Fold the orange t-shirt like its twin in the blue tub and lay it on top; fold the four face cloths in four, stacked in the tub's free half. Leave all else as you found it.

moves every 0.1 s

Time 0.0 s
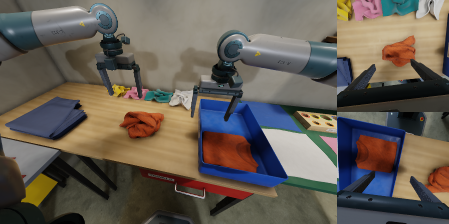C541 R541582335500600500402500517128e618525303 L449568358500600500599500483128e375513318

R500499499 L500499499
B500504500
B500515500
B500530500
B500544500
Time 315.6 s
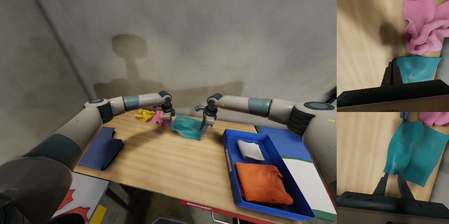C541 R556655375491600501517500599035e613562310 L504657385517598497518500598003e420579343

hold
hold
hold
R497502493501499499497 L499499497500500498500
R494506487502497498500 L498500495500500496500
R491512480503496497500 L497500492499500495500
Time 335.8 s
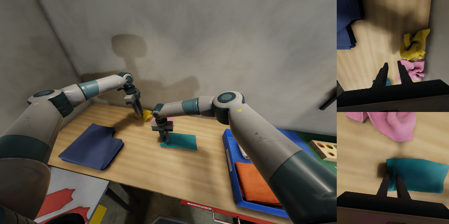C541 R493666364511599499598489486023e553562327 L447635402517598497517500598034e387563334

R508499498500500495490
R509500498
R507500498500500498500
hold
hold
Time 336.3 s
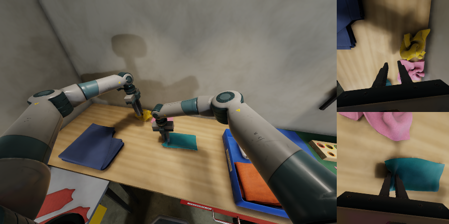C541 R496666364516599498598484486015e552562327 L447635402517598497517500598034e387563334

R502500499
R502500499500500500493
R501500499500500500493
R501500499500500500494
R501500499500500500494
R501500499500500500494
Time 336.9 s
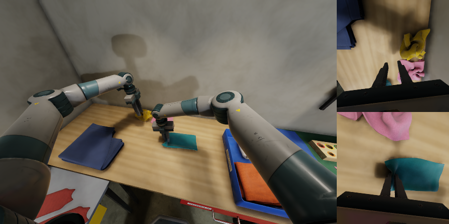C541 R496666364516599498598484486011e552562327 L447635402517598497517500598034e387563334

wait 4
R502493498500500499500
R503486498500500497500
R504477497500500496500
R505471497
R508468497500500500500
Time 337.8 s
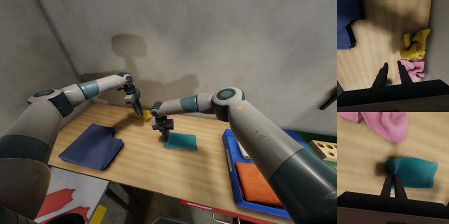C541 R497660364519598498597481486011e552558327 L447635402517598497517500598034e387563334

R512468497500499504500
R518471497500499507500e535477500
R522474497501499509500e542479499
R524478497501499511500
R524482497501499512500
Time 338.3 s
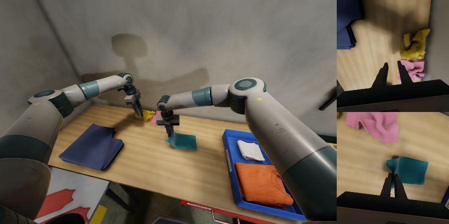C541 R503650363511599500599489487011e565549327 L447636402517598497517500598034e387564334

R524486497501499513500
R524488497501499514500
R525490497501500514500
R526493497501499514500
R526496496501499514500
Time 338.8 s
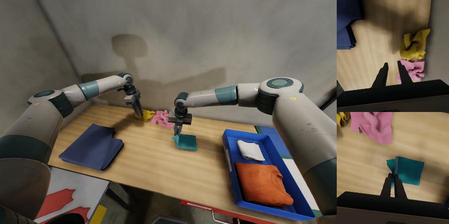C541 R513646362492600501599508488011e587548322 L447635402517598497517500598034e386563334

R527500496502499515500
R527503497502499516500
R528506497502499516500
R527508497502499516500
R526510497501499516500
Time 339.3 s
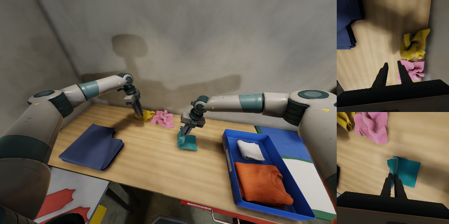C541 R523647361472596504595528490010e609554313 L447635402517598497517500598034e386563334

R524513497501500516500
R524518497501500515500
R523523497502500515500
R522526497502499515500
R518523498502499515500
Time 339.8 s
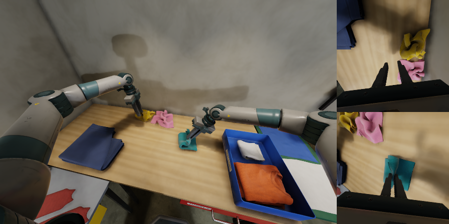C541 R532655361452588505587548491010e623567302 L447635402517598497517500598034e386564334

R514518498502499514500
R508511499501500510500
hold
hold
hold
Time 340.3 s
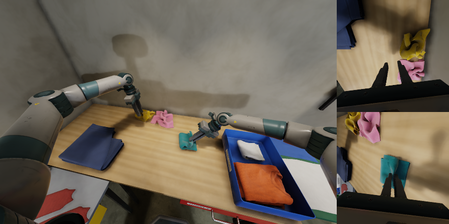C541 R535660360442581506581559493009e628576296 L447635402517598497517500598034e386564334

R500499499
hold
hold
hold
R499499498
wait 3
R500499499500500500510
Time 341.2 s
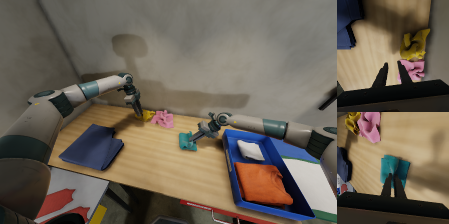C541 R535660360442581506581559492009e628576296 L447635402517598497517500598034e386564334

R502499499500500499517
R503499499500500498500
R505499498500500496500
R507499498500500494500
R510499497499500492500
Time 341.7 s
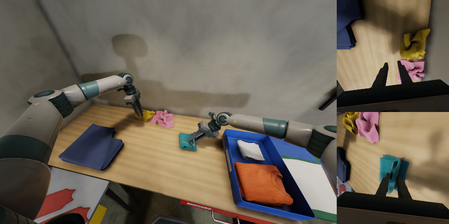C541 R537660360444583506583556492026e628575297 L447635402517598497517500598034e386564334

R513499497499500490500
R515499497499500489500
R517499498499500488500
R518498497499500487500e492480511
R517498497499500486500e490477513
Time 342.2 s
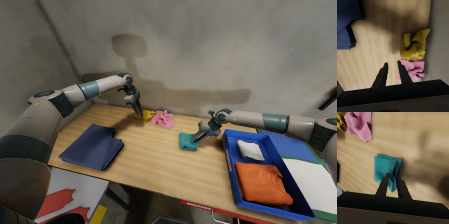C541 R542660359457590504590543491026e627568299 L447635402517598497517500598034e386564334

R516496497499500486500e490477512
R514493497499500487500e491481510
R513488497499500488504e490482510
R510484497499500489500
R507481497499500490516
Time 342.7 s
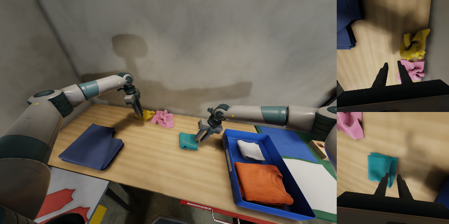C541 R548657358473596503596527491030e624559303 L447635402517598497517500598034e386563334

R499479499499500491500
R492480501499500492517
R485482502499500493500
R483485502500500494500
R487489501
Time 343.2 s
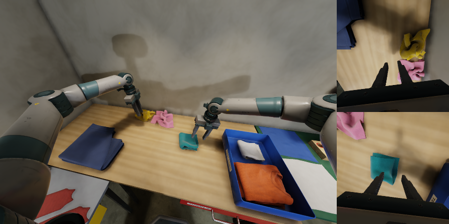C541 R545650359484599502598516491064e618552308 L447635402517598497517500598034e386563334

hold
R498497499500500499500
hold
hold
hold
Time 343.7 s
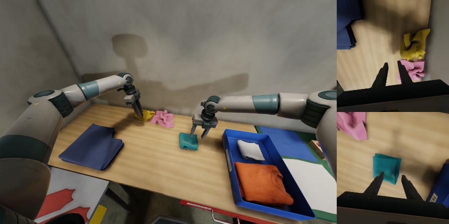C541 R543648359486599502599514491064e616551309 L447635402517598497517500598034e386563334

R499508498
R498518498
R497533497500500499500
R496541498500500499503
R495542498500501499500e485526508
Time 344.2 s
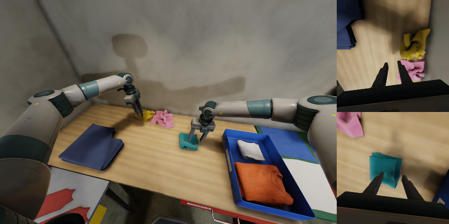C541 R542658359487599501599513491067e614556310 L447635402517598497517500598034e386563334

R496535498e488520506
R498522499e490513505
R499511498e494509503
hold
hold
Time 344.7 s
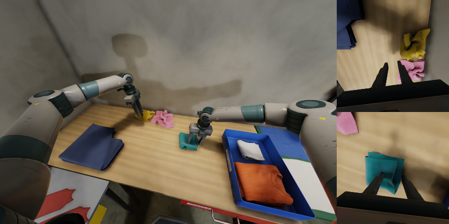C541 R541666359487599502599513490067e611561312 L447635402517598497517500598034e386563334

hold
hold
R498501499500500501489
R495500499500500502478
R493500499500500503500
R493501499500500504490
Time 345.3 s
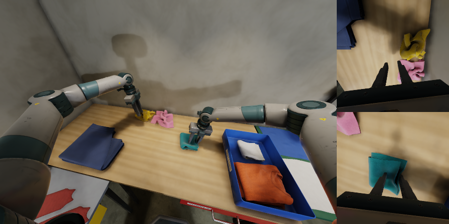C541 R539665359484599502598516490036e611561312 L447635402517598497517500598034e386563334

R492501500501500505490
R492501500501500506490
R492501499501500507490
R492502499501500507496
R494502499500500506500
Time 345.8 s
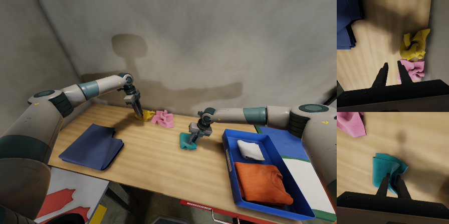C541 R536665360476597503597524490024e613564310 L447635402517598497517500598034e386563334

hold
hold
R499501498500500501490
R499501498500500500490
R500502498500500500490
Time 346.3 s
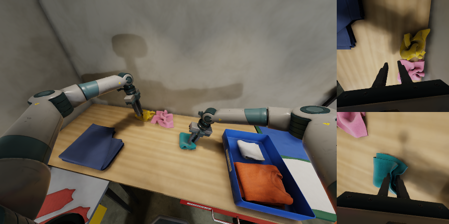C541 R536665360474596503596526490018e614565309 L447635402517598497517500598034e386563334

R500502499500500500490
R500503499500500500491
R500503499500500500491
R500503498500500500492
R500503499500500500492
R500503499500500500492
R499500499500500501500
R499495498500500503500
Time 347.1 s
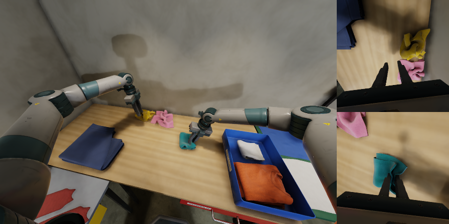C541 R536665360474596503596527490016e615565309 L447635402517598497517500598034e386564334

R498488498501500505500
R498481498501500507500
R498476499501499507500
R498474499500499506500
R498474499500500504500
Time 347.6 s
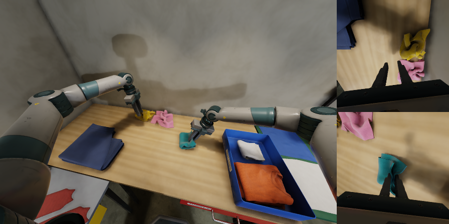C541 R535658360467594504594534491014e619563306 L447635402517598497517500598034e386563334

R497475499500500503500
R497475499500500503500
R497475499
R499472499500500503500
R501469498e504485498
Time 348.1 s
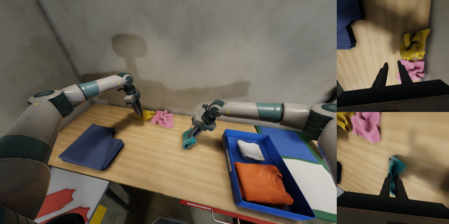C541 R534648360463593504592537491014e621559305 L447635402517598497517500598034e386563334

R504465498
R507462497
R508464497
R508469497
R506479497
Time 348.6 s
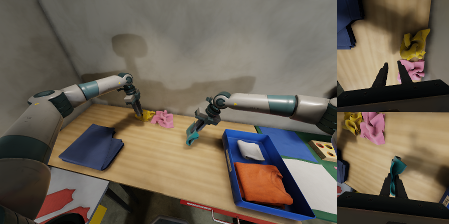C541 R536635359462593504592538490014e625552302 L447635402517598497517500598034e386564334

R503488498
R501495498
hold
hold
hold
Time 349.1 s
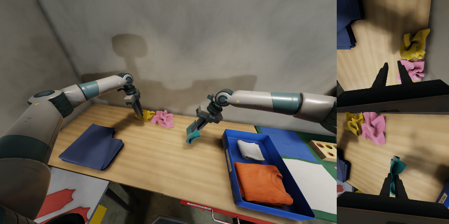C541 R537632359462593504592538490014e625550302 L447635402517598497517500598034e386564334

hold
hold
hold
hold
hold
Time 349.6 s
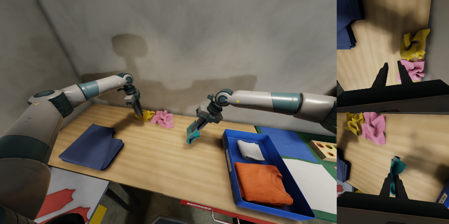C541 R537632359462593504592538490014e625550302 L447635402517598497517500598034e386564334

hold
R503497498501493500500
R505495497501487500500
R510491496500481500500
R515488495500479500500
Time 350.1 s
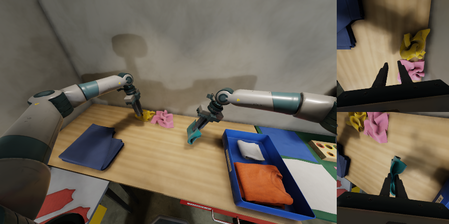C541 R538631359462593501593538500013e625551302 L447635402517598497517500598034e386564334

R521484495500478500500
R525482494500478500500
R528480494500478500500
R530480494500478500500
R531480494500478500500
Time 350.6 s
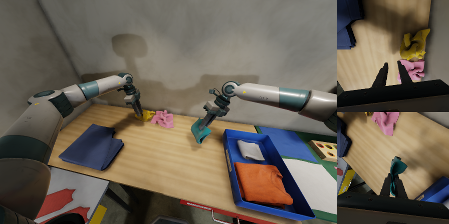C541 R548625357464593490588538528013e628550300 L447635402517598497517500598034e386564334

R532481494500478500500
R531484494500478500500
R530487493500478500500e499495501
R528490493500478499500
R527493493500478499500
